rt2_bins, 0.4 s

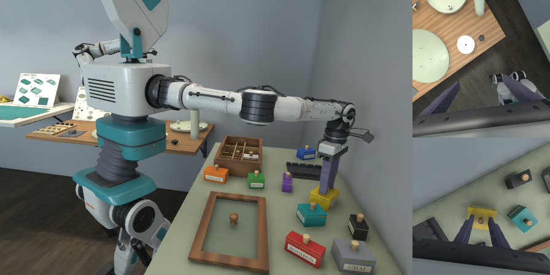R 306 -693 58, 0 0 -100, -99 13 0, 42. L 360 320 276, 0 0 -100, 0 -100 0, 128. Camera -531 -839 480, 74 59 -32, 62 -78 2

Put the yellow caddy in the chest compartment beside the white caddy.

0 128 128 127 128 128 128 252 128 128 128 128 128 128 0
